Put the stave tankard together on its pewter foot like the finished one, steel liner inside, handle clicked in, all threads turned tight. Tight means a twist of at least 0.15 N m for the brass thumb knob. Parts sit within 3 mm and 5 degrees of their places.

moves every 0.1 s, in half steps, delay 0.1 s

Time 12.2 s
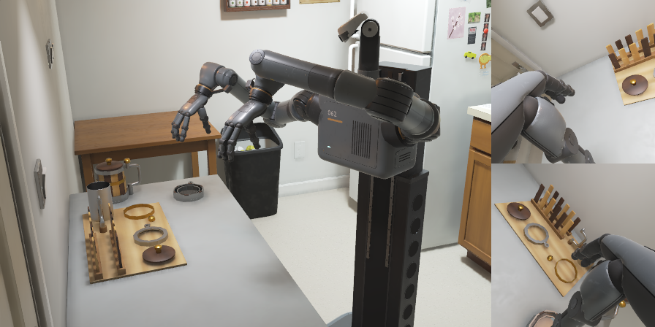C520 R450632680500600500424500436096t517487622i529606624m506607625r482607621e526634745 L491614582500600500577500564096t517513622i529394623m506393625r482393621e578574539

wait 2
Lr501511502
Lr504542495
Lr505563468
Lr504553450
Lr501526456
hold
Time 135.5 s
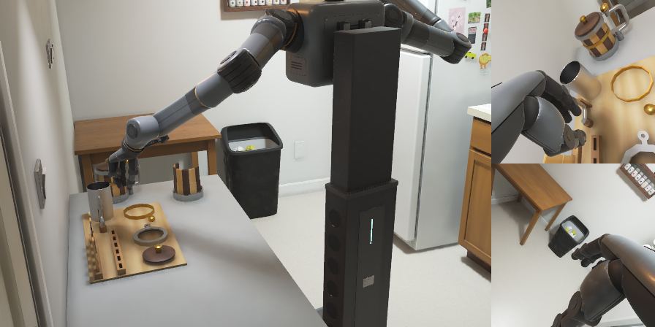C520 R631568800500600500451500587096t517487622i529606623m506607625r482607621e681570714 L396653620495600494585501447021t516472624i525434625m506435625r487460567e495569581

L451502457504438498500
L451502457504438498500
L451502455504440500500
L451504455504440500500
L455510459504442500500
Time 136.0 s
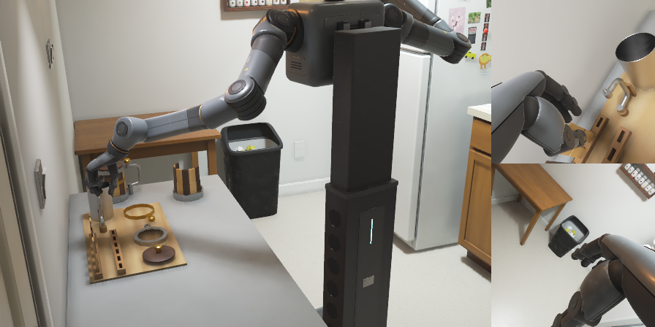C520 R631568800500600500451500587096t517487622i529606623m506607625r482607621e681570714 L383654608499600498600501502021t516472624i525434625m506435625r487460567e494586591

L460520466504450500500
L469526475502462500500
L482534486500478500500
L493530495500490500500
hold
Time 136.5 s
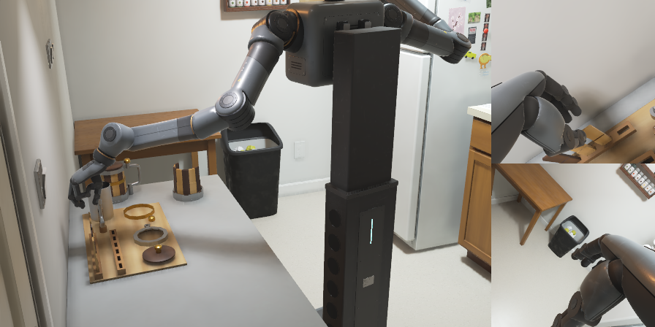C520 R631568800500600500451500587096t517487622i529606623m506607625r482607621e681570714 L376661602500600501595500532021t516472624i525434625m506435625r487460567e488593601

hold
hold
hold
L500516500
L500532500t501497500i500504499m500503500
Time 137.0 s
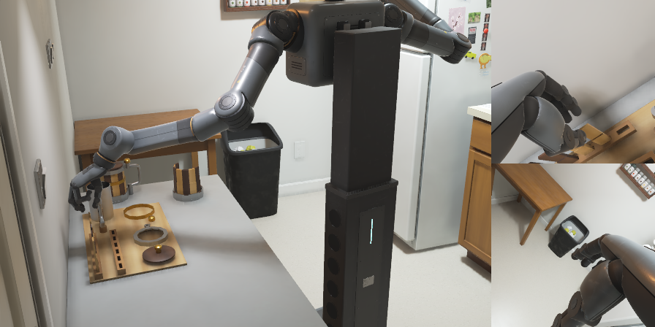C520 R631568800500600500451500587096t517487622i529606623m506607625r482607621e681570714 L376662602500600501595500532021t516472624i525434625m506435625r487460567e487593602

L500534500m500501499
L500526500t501492498i500505499m500503499r500500498
L500514500t500499500i500501500m500501500r500501500
Lt500495499i500502500m500503500r500500499
L500500500t500502501i500500501m500500501r500500501
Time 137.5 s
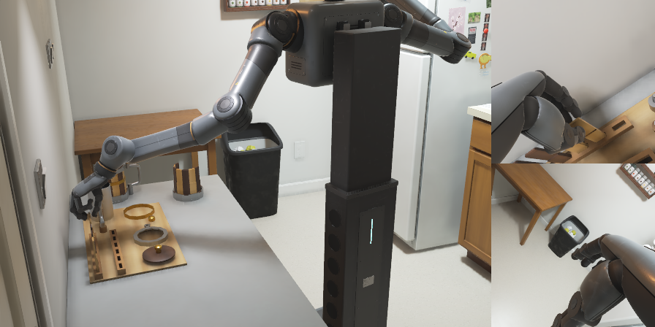C520 R631568800500600500451500587096t517487622i529606623m506607625r482607621e681570714 L376668602500600501595500532012t517467623i525439624m506438624r487460566e486595604

Lt500499500i500501500m500501500
Lt500495499i500504499m500503499r500500499
Lt500497500i500505499m500504500r500500501
Li500504500m500504500
Lt500499501i500503501m500503501r500500501
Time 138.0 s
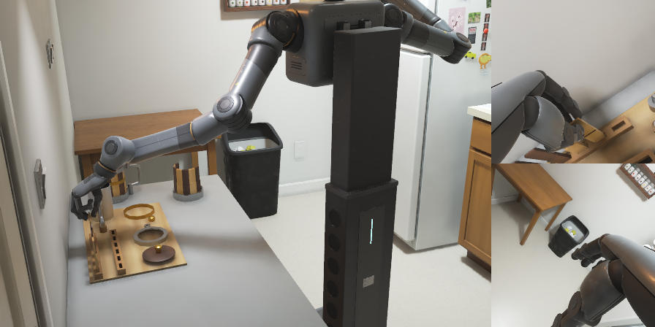C520 R631568800500600500451500587096t517487622i529606623m506607625r482607621e681570714 L376668602500600501595500532005t517463623i524443624m506442624r487460567e486595604

Lt500498501i500503501m500504501
Lt500499500i500505500m500505500
Li500502499m500501499
Lt501492497i500504498m500502498r500500499
Lt502485495i500505497m500504497r500500497
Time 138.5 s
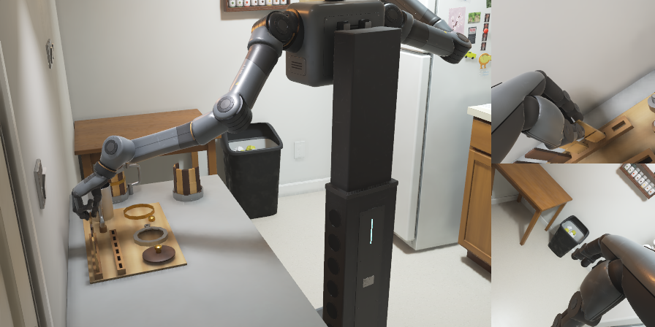C520 R631568800500600500451500587096t517487622i529606623m506607625r482607621e681570714 L376668602500600501595500532003t517464624i524446625m506445625r487460567e486595604

Lt502483494i499507497m500506497
Li499508497r500500497
Lt501486495r500500497
Lr500500497
Lt502486495r500500497
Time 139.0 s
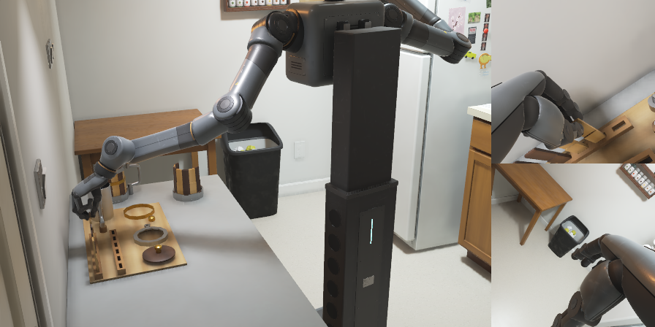C520 R631568800500600500451500587096t517487622i529606623m506607625r482607621e681570714 L376668602500600501595500532000t517461623i524445625m506444624r487460562e486595604

hold
Lr500500497
hold
hold
L500478500m500506497r500499498
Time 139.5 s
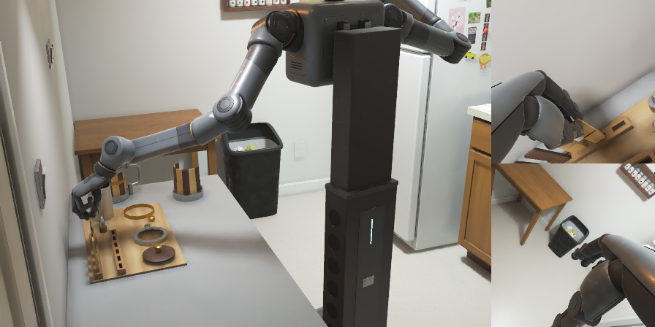C520 R631568800500600500451500587096t517487622i529606623m506607625r482607621e681570714 L376668602500600501595500532000t517461623i524445625m506444624r487460559e486595604

L500452500e509482475
L500426502e510474467
L502410504500502500500r500498499e512468462
L501398510500508500500
L502398522500516500500
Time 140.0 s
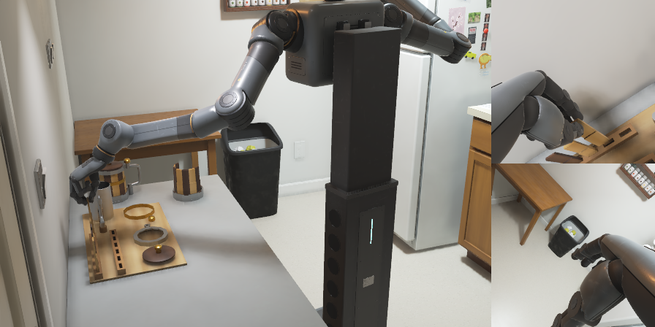C520 R631568800500600500451500587096t517487622i529606623m506607625r482607621e681570714 L377647603499600500595501530000t517461623i524445625m506445624r486458556e489588595

L504406540500528500500
L504418556500540500500
L506448572500550498500
L509478581500556498500
L509494583500560500500
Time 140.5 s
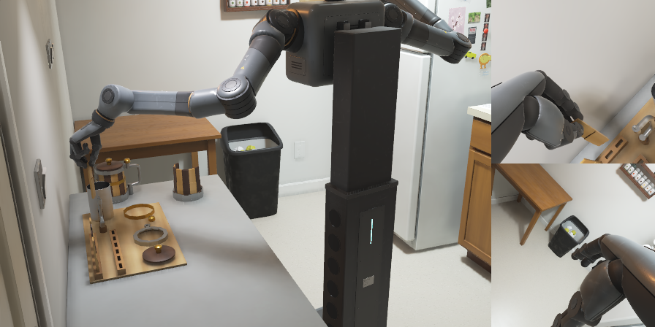C520 R631568800500600500451500587096t517487622i529606623m506607625r482607621e681570714 L378630617499600500600501496000t517461623i524445625m506445624r486457556e489579589

L509500581502562500500
L509502581502562500500
L513502579502560500500
L514500575502560500500
L514500573500562500500
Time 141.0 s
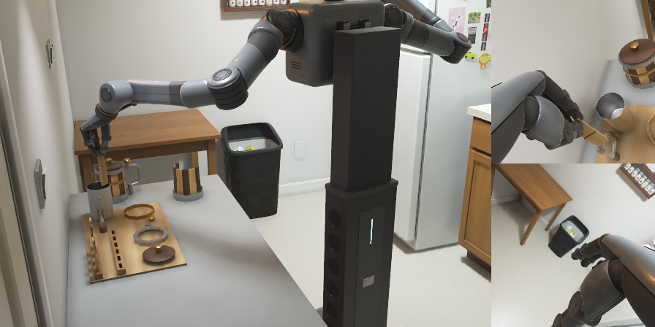C520 R631568800500600500451500587096t517487622i529606623m506607625r482607621e681570714 L382630641499600500578501437000t517461623i524445625m506445624r486457556e482573589

L516500571500562500500
L516500567502562498500
L517500564502564498500
L521500562502564500500
L523500558500562500500
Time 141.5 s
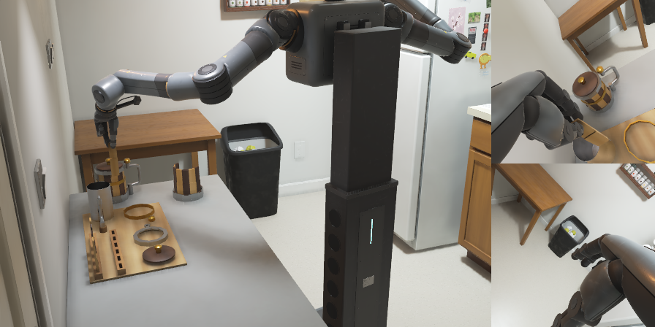C520 R631568800500600500451500587096t517487622i529606623m506607625r482607621e681570714 L387630660500600501528501404000t517461623i524445625m506445624r486457556e471573598

L522498556500562500500
L524498554500562500500
L526500551500564500500
L528500549500564500500
L527498547500562498500
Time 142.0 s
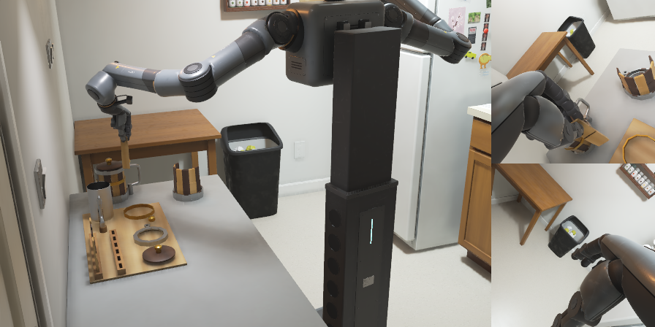C520 R631568800500600500451500587096t517487622i529606623m506607625r482607621e681570714 L394630675500600501469501405000t517461623i524445625m506445624r486457556e460573611

L529500543500562498500
L531500541500564500500
L531500539500564500500
L533498539500562498500
L534498536500562498500
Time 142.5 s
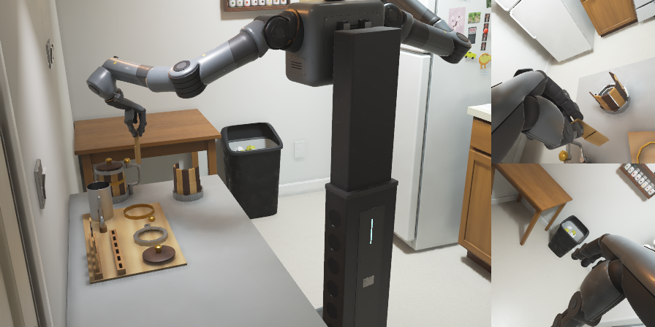C520 R631568800500600500451500587096t517487622i529606623m506607625r482607621e681570714 L402630685501600501424501435000t517461623i524445625m506445624r486457556e453573626

L534500534500562500500e481494546
L534500534500562500500e478480541
L534500534500564498500e476466541
L536500534500564498500e478464541
L536498534500562500500e482466536
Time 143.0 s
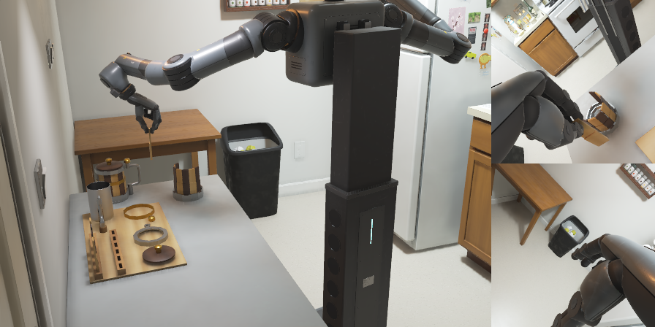C520 R631568800500600500451500587096t517487622i529606623m506607625r482607621e681570714 L411630695501600500400501491000t517461623i524445625m506445624r486457556e447568638

L536500532500562500500e482470540
L534500532500562498500e487470542
L534500532500562498500e489470542
L534500534500562500500e491474541
L536502534500562500500e493476541
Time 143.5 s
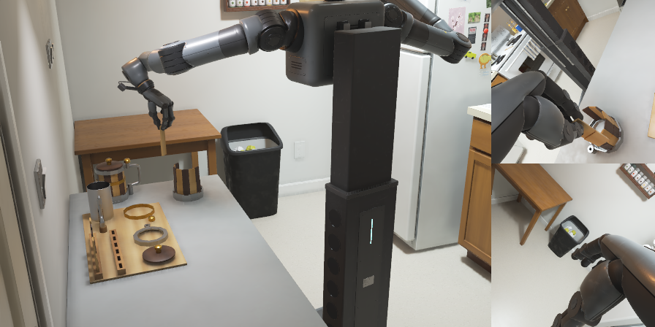C520 R631568800500600500451500587096t517487622i529606623m506607625r482607621e681570714 L422630705501600499416502554000t517461623i524445625m506445624r486457556e444559649

L536506532500562500500e495480541
L534520530500560500500e499494540
L529540529500554500500e504514538
L520568520500538500500
L511588511500520500500
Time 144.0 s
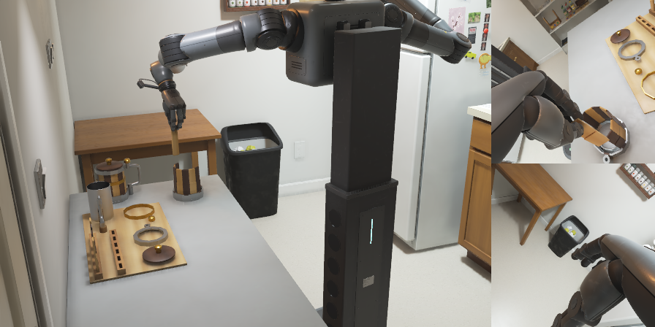C520 R631568800500600500451500587096t517487622i529606623m506607625r482607621e681570714 L430636712501600498452502587000t517461623i524445625m506445624r486457556e444561659

L504594504500508500500
L502586500
L500552498
hold
hold
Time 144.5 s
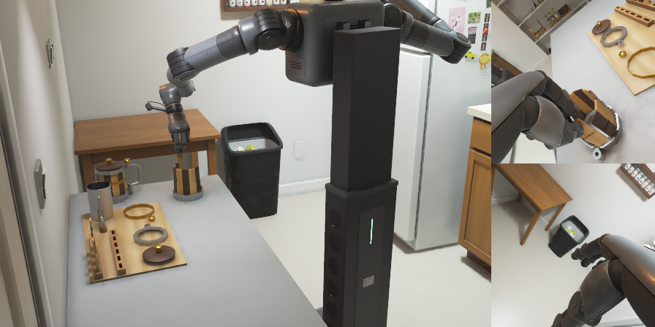C520 R631568800500600500451500587096t517487622i529606623m506607625r482607621e681570714 L430656713501600498457502590000t517461623i524445625m506445624r486457556e448570664

hold
hold
L500500500
L500510500
L500528500
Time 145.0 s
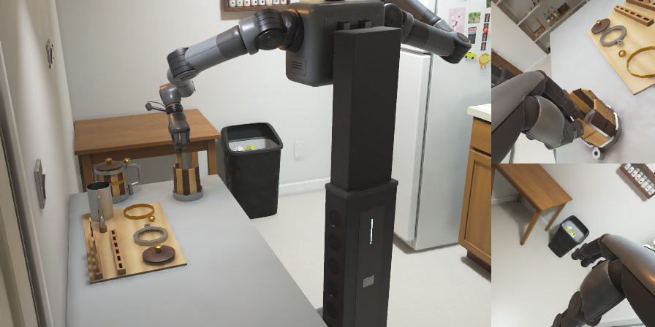C520 R631568800500600500451500587096t517487622i529606623m506607625r482607621e681570714 L431657713500600498457502590000t517461623i524445625m506445624r486457556e448570664

L502530500
L500514500
L500502500
hold
Li499509497m500505498
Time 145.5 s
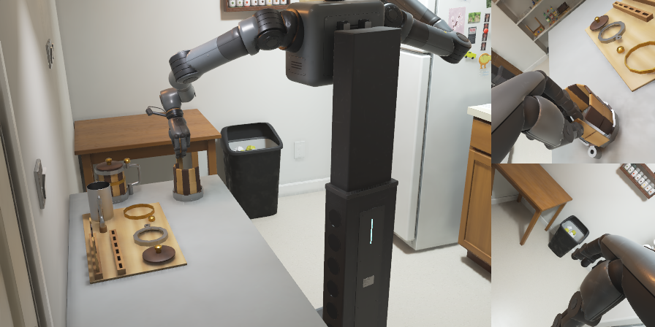C520 R631568800500600500451500587096t517487622i529606623m506607625r482607621e681570714 L431661713501600498457502590000t517461623i524445625m506445624r486457556e449572666

L502500498
L506502495498496500500
L507502493498494500500
L509502493500494500500
L507504493
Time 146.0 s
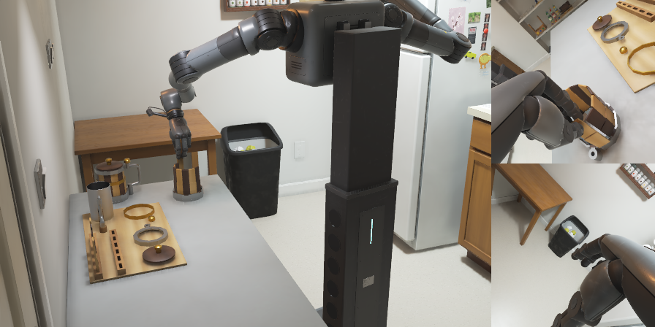C520 R631568800500600500451500587096t517487622i529606623m506607625r482607621e681570714 L432661712500600497454503589000t517461623i524445625m506444624r486457556e449572664

L505506491
L503508492
L502510496
L500510500
L498508500
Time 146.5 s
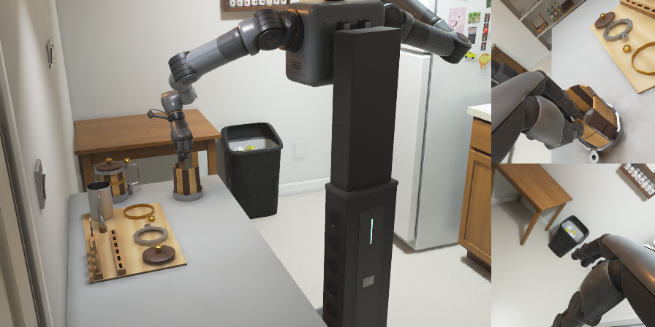C520 R631568800500600500451500587096t517487622i529606623m506607625r482607621e681570714 L433663710500600498453502588000t517461623i524445625m506444624r486457556e449573664

L498504502
L500508502
L500512500
L498500500
hold
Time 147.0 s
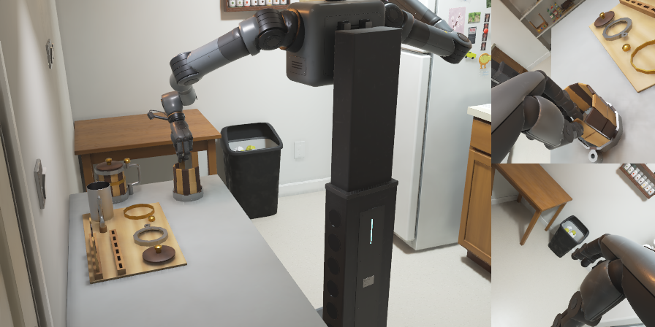C520 R631568800500600500451500587096t517487622i529606623m506607625r482607621e681570714 L433663711500600498453502588000t517461623i524445625m506444624r486457556e449573664

hold
hold
hold
hold
L500490500
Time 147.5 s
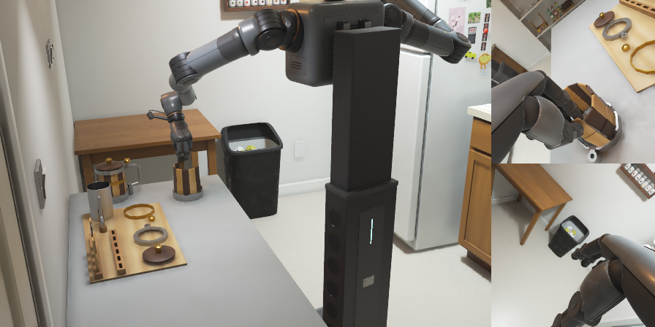C520 R631568800500600500451500587096t517487622i529606623m506607625r482607621e681570714 L433663711500600498453502588000t517461623i524445625m506444624r486457556e449573664

L498482502
L495484509
L492490515
L493496513
hold
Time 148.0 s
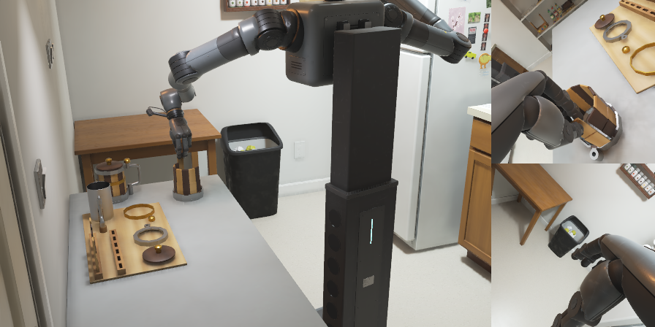C520 R631568800500600500451500587096t517487622i529606623m506607625r482607621e681570714 L431660713501600498453502588000t517461623i524445625m506444624r486457556e449572666

hold
hold
L500500498498498500500
L502502496498496500500
L505504493498496498500
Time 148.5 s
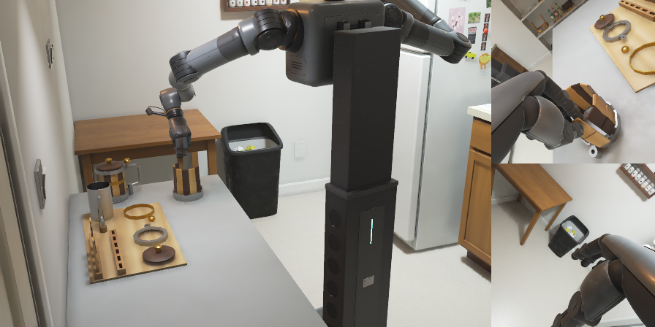C520 R631568800500600500451500587096t517487622i529606623m506607625r482607621e681570714 L431660713500600497452503588000t517461623i524445625m506444624r486457556e449573666

L505506491498496496500
L505506493498494496500
L505506493498496498500
L505506491
L503508494
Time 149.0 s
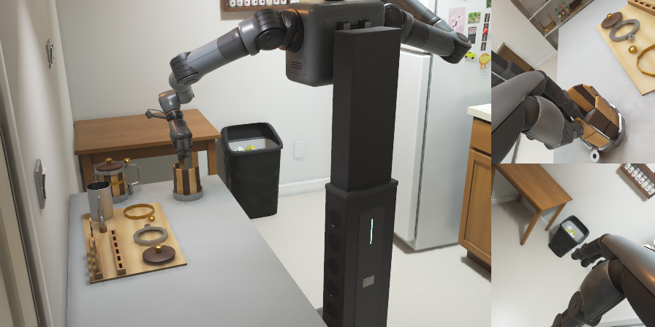C520 R631568800500600500451500587096t517487622i529606623m506607625r482607621e681570714 L433662711503600495449506586000t517461623i524445625m506444624r486457556e450574665

L500510498
L500510500
L500508500
hold
L500504500
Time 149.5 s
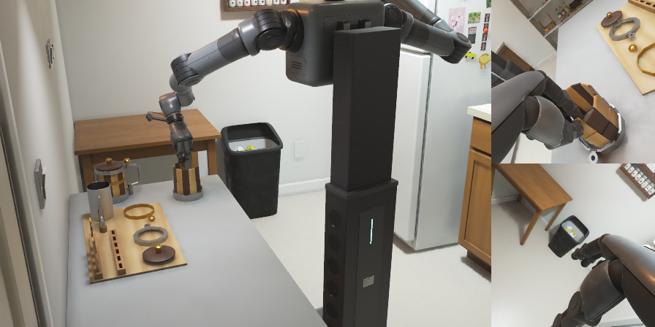C520 R631568800500600500451500587096t517487622i529606623m506607625r482607621e681570714 L433664711503600495449506586000t517461623i524445625m506444624r486457556e450575666

L498508500
L498512500
L500500500
hold
hold
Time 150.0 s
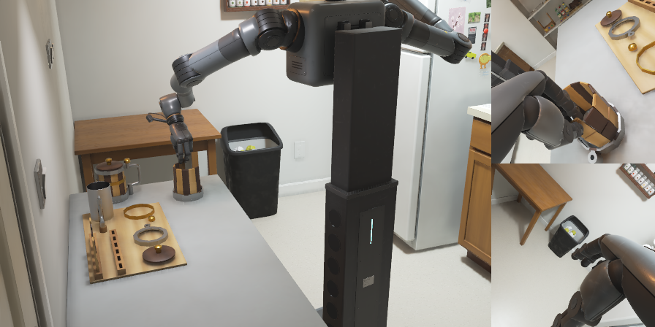C520 R631568800500600500451500587096t517487622i529606623m506607625r482607621e681570714 L433664711503600495449506586000t517461623i524445625m506444624r486457556e450575666

hold
hold
Lt503486495i499510496
L500496500
L498486500
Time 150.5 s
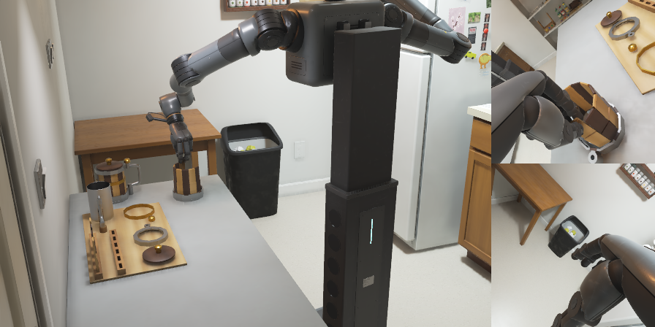C520 R631568800500600500451500587096t517487622i529606623m506607625r482607621e681570714 L433664711503600495449506586000t517461623i524445625m506444624r486457556e450575666

L496478504
L493482513
L490490517
hold
hold
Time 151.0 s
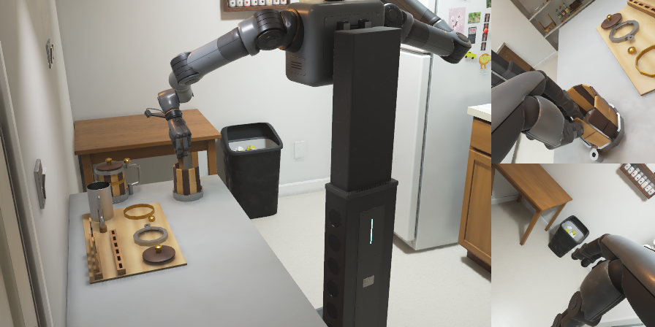C520 R631568800500600500451500587096t517487622i529606623m506607625r482607621e681570714 L431661713503600495449506586000t517461623i524445625m506444624r486457556e450574668

hold
hold
hold
hold
L502502498
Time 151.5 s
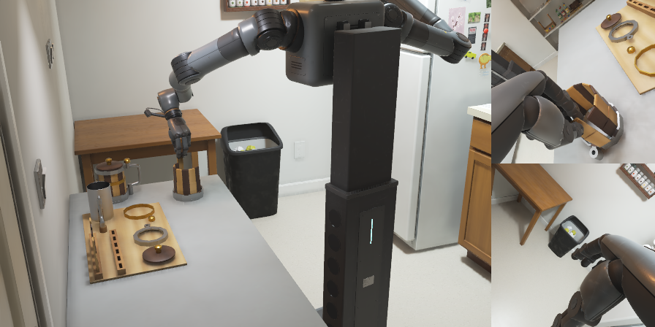C520 R631568800500600500451500587096t517487622i529606623m506607625r482607621e681570714 L431661713503600495449506586000t517461623i524445625m506444624r486457556e450574668

L504504496
L505504491
L505504489502500498500
L505506491
L505506493
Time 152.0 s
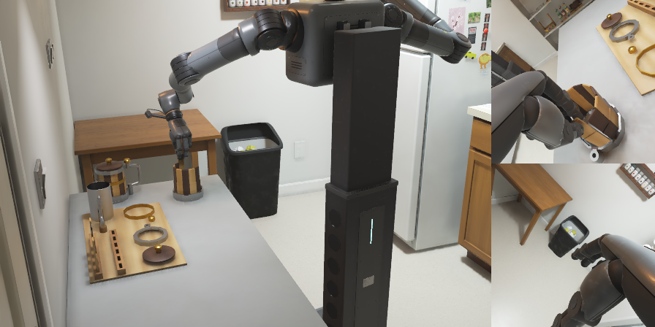C520 R631568800500600500451500587096t517487622i529606623m506607625r482607621e681570714 L433662711504600496449506586000t517461623i524445625m506444624r486457556e450574666

L504508496
L502510498
L500510498
L498506500
L498504502
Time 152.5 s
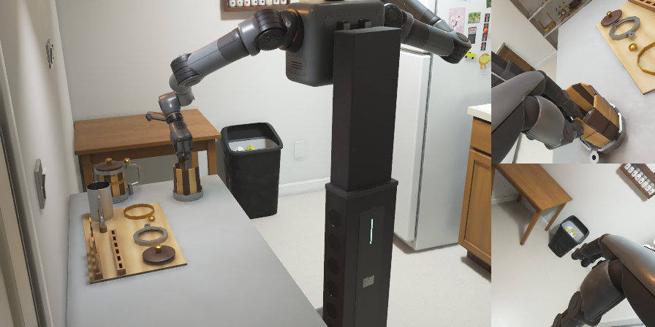C520 R631568800500600500451500587096t517487622i529606623m506607625r482607621e681570714 L433664711504600495449506586000t517461623i524445625m506444624r486457556e450575666

L500506500
L500508498
L500510500
L500510500
L500510500
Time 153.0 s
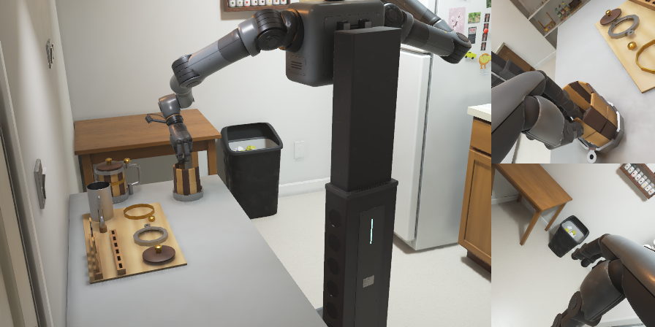C520 R631568800500600500451500587096t517487622i529606623m506607625r482607621e681570714 L433666711504600495449506586000t517461623i524445625m506444624r486457556e451576667

L500512498
L500512498
L500510498
hold
hold
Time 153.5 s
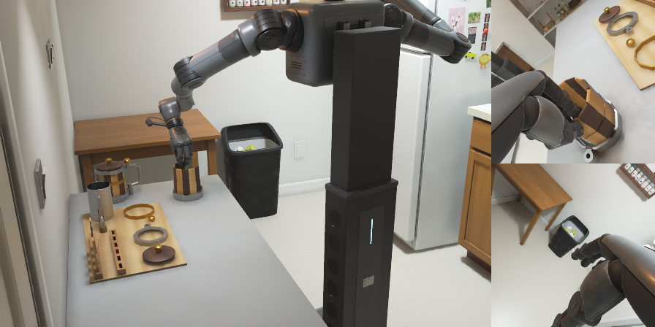C520 R631568800500600500451500587096t517487622i529606623m506607625r482607621e681570714 L433669710504600496449506586000t517461623i524445625m506444624r486457556e452577668

hold
Lt502490497i499508497m500504499
Lt501497499i500503499m500501499
Lt500501500i500499500m500499500
Lt500501500i500498500m500498500
